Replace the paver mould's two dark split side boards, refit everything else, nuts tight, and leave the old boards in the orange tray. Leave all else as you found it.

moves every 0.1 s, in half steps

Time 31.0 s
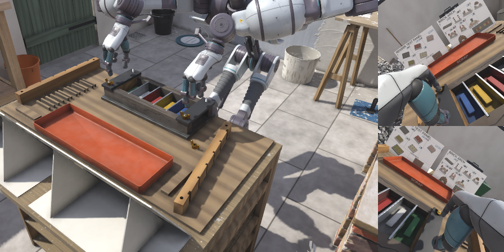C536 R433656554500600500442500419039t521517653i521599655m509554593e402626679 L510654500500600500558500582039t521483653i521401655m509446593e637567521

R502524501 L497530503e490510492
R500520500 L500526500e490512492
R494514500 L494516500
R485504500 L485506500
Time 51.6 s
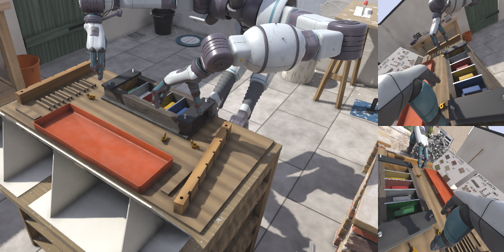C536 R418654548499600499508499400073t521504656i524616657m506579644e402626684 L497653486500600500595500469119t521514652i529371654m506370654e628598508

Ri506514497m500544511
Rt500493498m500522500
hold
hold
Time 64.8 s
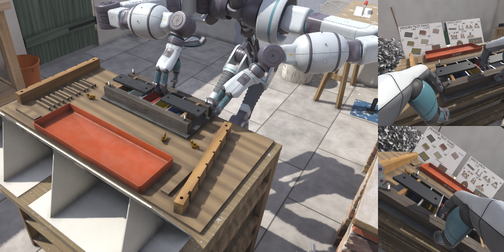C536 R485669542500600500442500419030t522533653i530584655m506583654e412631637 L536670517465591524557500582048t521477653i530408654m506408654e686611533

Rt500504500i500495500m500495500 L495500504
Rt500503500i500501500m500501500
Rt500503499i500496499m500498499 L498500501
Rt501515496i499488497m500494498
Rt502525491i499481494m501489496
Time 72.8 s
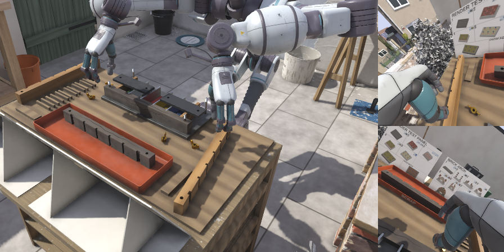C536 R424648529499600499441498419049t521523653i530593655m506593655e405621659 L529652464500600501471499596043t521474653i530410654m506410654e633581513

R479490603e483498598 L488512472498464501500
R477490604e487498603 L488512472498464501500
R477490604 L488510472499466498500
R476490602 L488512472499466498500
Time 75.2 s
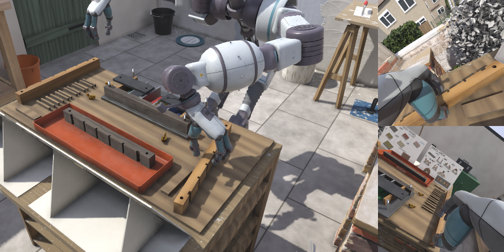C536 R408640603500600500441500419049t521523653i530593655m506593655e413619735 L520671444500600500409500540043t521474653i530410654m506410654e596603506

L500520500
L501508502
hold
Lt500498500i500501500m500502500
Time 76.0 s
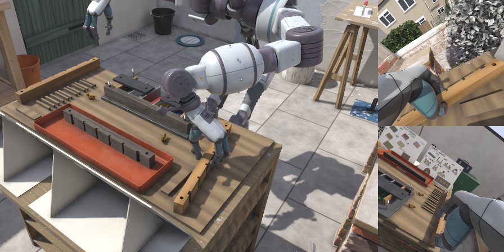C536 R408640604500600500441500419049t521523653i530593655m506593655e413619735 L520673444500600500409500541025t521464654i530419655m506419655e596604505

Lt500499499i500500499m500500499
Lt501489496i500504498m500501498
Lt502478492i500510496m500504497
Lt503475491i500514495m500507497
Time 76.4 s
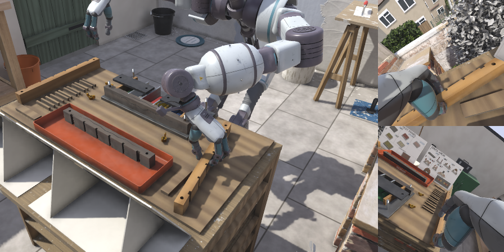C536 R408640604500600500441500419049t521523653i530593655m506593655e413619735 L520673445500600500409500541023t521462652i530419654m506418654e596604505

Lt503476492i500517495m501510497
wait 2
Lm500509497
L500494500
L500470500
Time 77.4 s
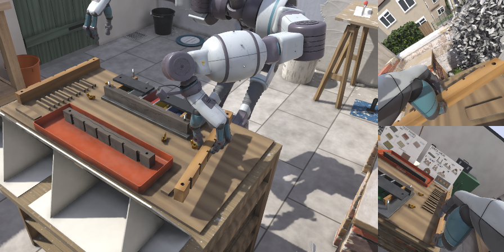C536 R408640604500600500441500419049t521523653i530593655m506593655e413619735 L520657445500600500409500541022t522462652i530420654m506419654e597599506

L500428508500502500500e507464509
L500464506e506476507
L501492502500500500500
hold
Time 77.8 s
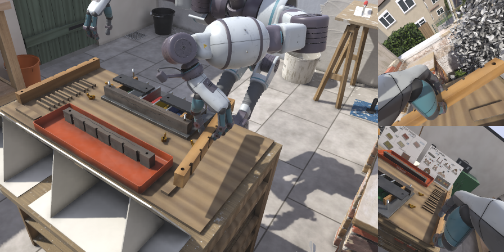C536 R408640604500600500441500419049t521523653i530593655m506593655e413619735 L520648446500600500409500541022t522462652i530420654m506419654e597594507

hold
L491496527500514500500e512474505
L480494555500528500500e523460508
L476490571498536501500e531468506
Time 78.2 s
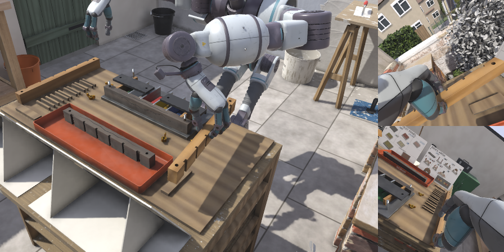C536 R408640603500600500441500419049t521523653i530593655m506593655e413619735 L518648451500600500413500550022t522462652i530420654m506419654e600590508

L475492573500538500500e530486502
L475496573502538499500e528488503
R499500498 L474496571502538499500e526488503
L473494574501538502500
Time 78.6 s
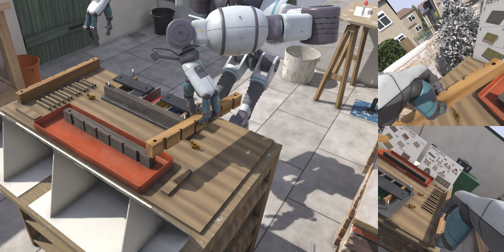C536 R408640603500600500441500419049t521523653i530593655m506593655e413619735 L512648467500600499431501572022t522462652i530420654m506419654e605587509

L473494576501538502500
L473494574502538499500
L473494574502538499500
L473496574502538499500e511496501
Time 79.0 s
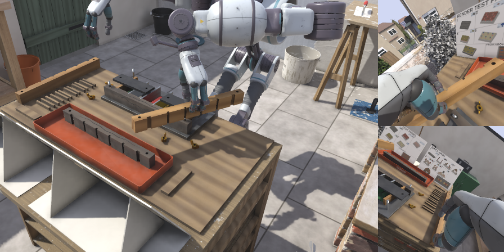C536 R408640604500600500441500419049t521523653i530593655m506593655e413619735 L507647483500600499454501589022t522462652i530420654m506419654e608584510

L475496573501538502500e506500500
L475496573501538502500e507494502
L473494574502538499500e502494501
L473494574502538499500
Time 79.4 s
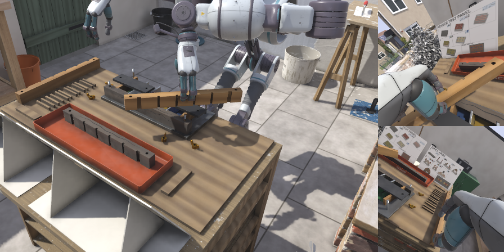C536 R408640603500600500441500419049t521523653i530593655m506593655e413619735 L501647498500600499481501598022t522462652i530420654m506419654e609583510

L472496572502538499500
L475496573501538502500
L475494573501538502500e496500501
L475494573502538499500e493512496
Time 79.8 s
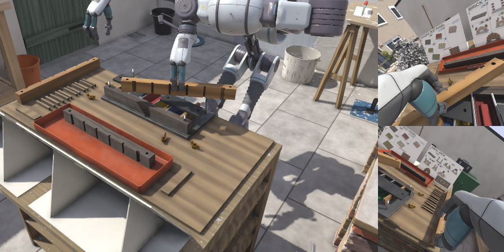C536 R408640604500600500441500419049t521523653i530593655m506593655e413619735 L495646514500600499509501600022t522462652i530420654m506419654e609582510

L472496572502538499500e488516495
L472494572501538502500e487506499
L473496574501538502500e488498501
L473494576502538499500e484498500
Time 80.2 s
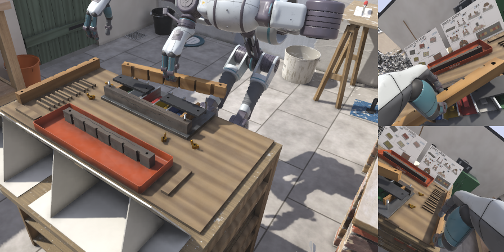C536 R408640603500600500441500419049t521523653i530593655m506593655e413619735 L489645530500600499537501593022t522462652i530420654m506419654e606583510

L474496571502538499500
L479508553502528501500
L487520535501518502500
L492516517500510500500
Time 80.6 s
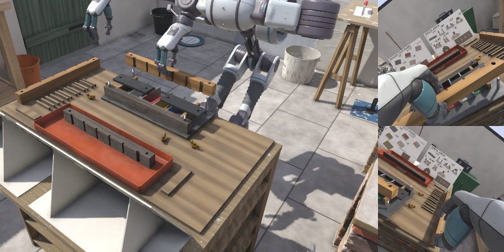C536 R408640604500600500441500419049t521523653i530593655m506593655e413619735 L485647542500600499556501583022t522462652i530420654m506419654e602584510

L498506507502504499500
hold
hold
hold
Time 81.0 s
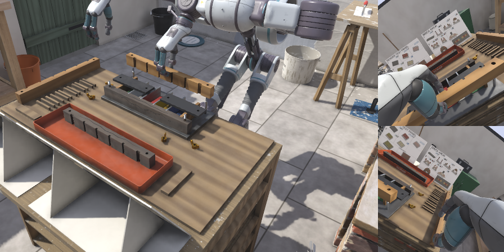C536 R408640604500600500441500419049t521523653i530593655m506593655e413619735 L484648543500600500557500582022t522462652i530420654m506419654e602584510

hold
hold
L502504499496500501500
L502512499494502500500
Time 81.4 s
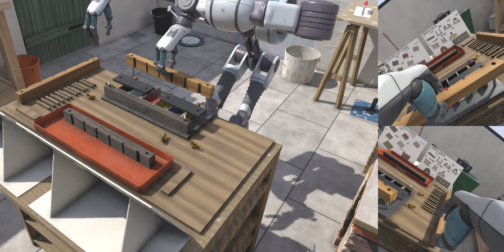C536 R408640604500600500441500419049t521523653i530593655m506593655e413619735 L485649542500600499557501582022t522462652i530420654m506419654e602584510

L500514500
L500514500498500501500e495512497
L500512500
L500512500
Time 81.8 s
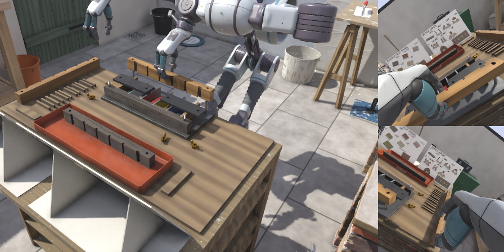C536 R408640604500600500441500419049t521523653i530593655m506593655e413619735 L485652542500600497558502582022t522462652i530420654m506419654e601586509

Lt501477493i499516495m500510496
hold
hold
hold
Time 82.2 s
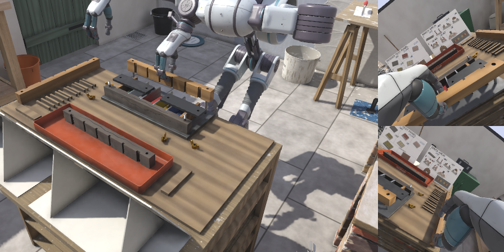C536 R408640604500600500441500419049t521523653i530593655m506593655e413619735 L485653542500600497558502582022t521462653i530420654m506420654e601587509

hold
hold
hold
L501504502t503475491m501508497
L501514502
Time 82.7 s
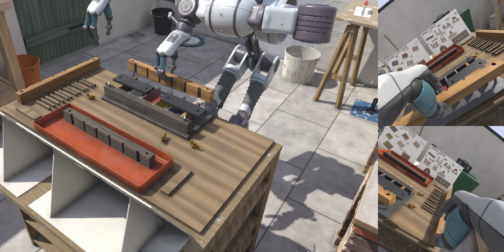C536 R408640604500600500441500419049t521523653i530593655m506593655e413619735 L485654543500600497558502582022t521462653i530420654m506419654e601587509

L501522504
L501522502
L501518502
L501514502501500502500
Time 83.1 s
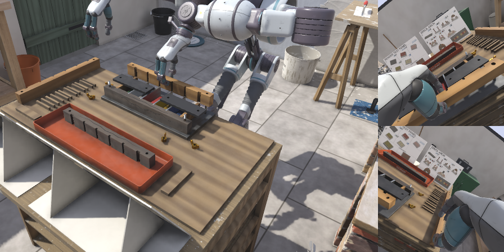C536 R408640603500600500441500419049t521523653i530593655m506593655e413619735 L485659543500600497558502582022t521462652i530420654m506419654e600588509

L500510500
hold
L500500500
hold
hold
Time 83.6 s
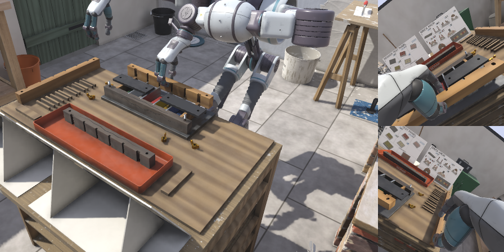C536 R408640603500600500441500419049t521523653i530593655m506593655e413619735 L485660543499600497558503582022t521462652i530420654m506419654e600589508

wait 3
L500506500
L500520500
L500532500
L500534500
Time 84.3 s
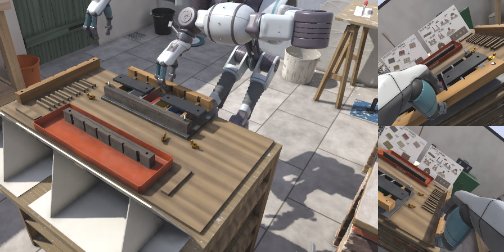C536 R408640604500600500441500419049t521523653i530593655m506593655e413619735 L485664543499600497558503582022t521462652i530420654m506419654e599591508

L500528500
L502520501499500498500
L501510502
L500502500
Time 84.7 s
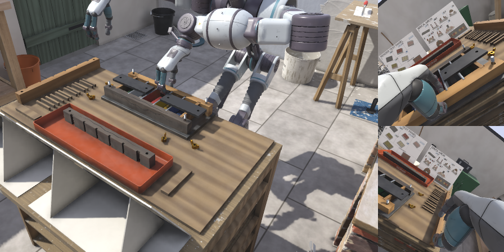C536 R408640603500600500441500419049t521523653i530593655m506593655e413619735 L485669543500600497558502582022t521462652i530420654m506419654e598593507

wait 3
L500500500t501488497i500508498m500504499
Lt501500500i500501500m500501500
L501500502t500501500i500499500m500499500
hold
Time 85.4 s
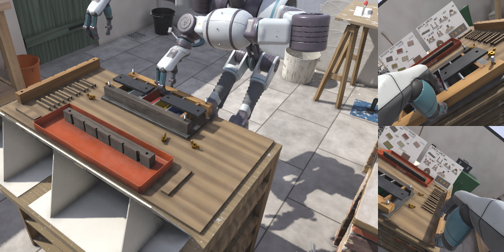C536 R408640604500600500441500419049t521523653i530593655m506593655e413619735 L485669543500600497558502582025t522464653i530418654m506418655e598593508

Lt500500499i500499500m500499500
Lt500501500m500499500
Lt500505500i500495500m500495500
Lt500507501i500493500m500494500
Lm500496500
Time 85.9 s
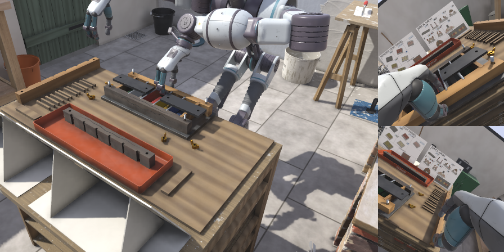C536 R408640604500600500441500419049t521523653i530593655m506593655e413619735 L485669543500600497558502582036t521469653i530412654m506412655e598593508

Li500498500
Lt500502500i500501500
Li500502500
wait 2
R516504475 L500476500
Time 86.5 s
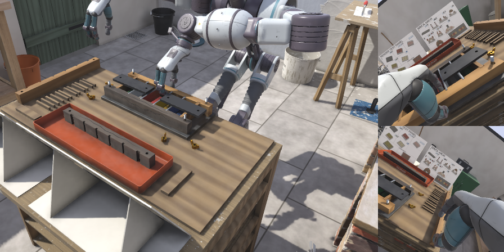C536 R409640603500600500441500419049t521523653i530593655m506593655e413619735 L485669543500600497558502582039t521472653i530412654m506412655e598593508

R533510447 L499450498t500502500i500498500m500498500e510476506
R547514423 L502428493t500505500i500495500m500496500e519468507
R554518410 L510426485502502501500e535470507
R559516405 L526444460505506509500e581496499
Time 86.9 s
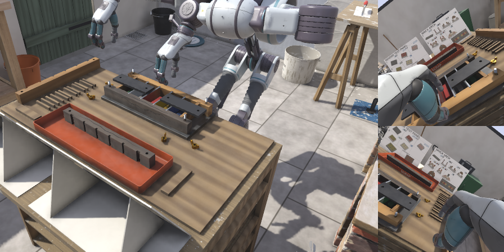C536 R419643587500600500441500419049t521523653i530593655m506593655e407620719 L486654541499600498559503581047t521476653i530408654m506408655e602587509

R559516407 L542476433508508514500e614530493
R561516406 L552496417511510516500e632544497
R559518405e485502386 L553500415511510516500e632546503
R558518407e491500384 L552502417509510516500e624552507
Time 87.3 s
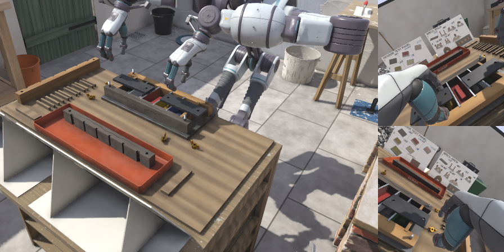C536 R431647566500600500441500419049t521523653i530593655m506593655e402621694 L496653524488599505564504577048t521476653i530407654m506408655e628594508

R556516410e497502385 L550502418509510516500e616548514
R558518409500498500500e504506385 L550504418511510516500e607546520
R558516407e510506385 L549502416511510516500e598542525
R557516406e515504388 L551502415509510516500e588538528
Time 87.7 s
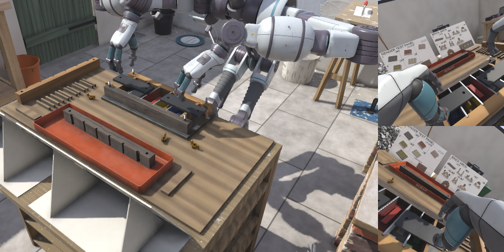C536 R443651547500600500442501419049t521523653i530593655m506593655e403622670 L506653507478597513569506572048t521476653i530407654m506408655e650604513

R558518407e520506391 L552502417509510516500e578534526
R558516407e526506391 L550500418509508516500e568532527
R558518409e532504396 L549502420509508516500
R558516407e536502399 L541516431508508514500
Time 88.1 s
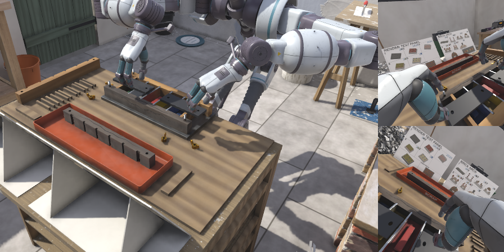C536 R456654527500600501442501419049t521523653i530593655m506593655e408622646 L516654490468592521573510567048t521476653i530407654m506408655e665610518

R555518412e537504407 L531530446508506512500
R542528434e529512432 L519544470
R526532458e519516462 L507542488
R510520483 L498524501
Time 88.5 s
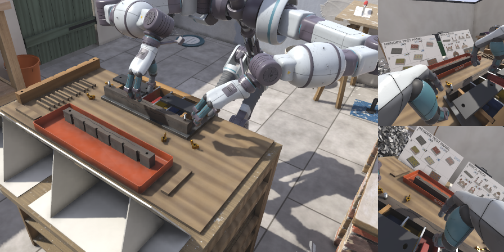C536 R464660514500600501442500419049t521523653i530593655m506593655e415624631 L519662485465590525574511566048t521476653i530407654m506408655e669615520

R501508498
hold
hold
hold
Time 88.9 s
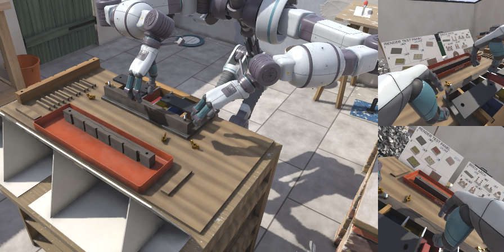C536 R464660514500600500442500419049t521523653i530593655m506593655e415625630 L519662485465590524574511566048t521476653i530407654m506408655e669615520

L500502500
hold
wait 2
R501520502 L499520502
R503538503 L495538505
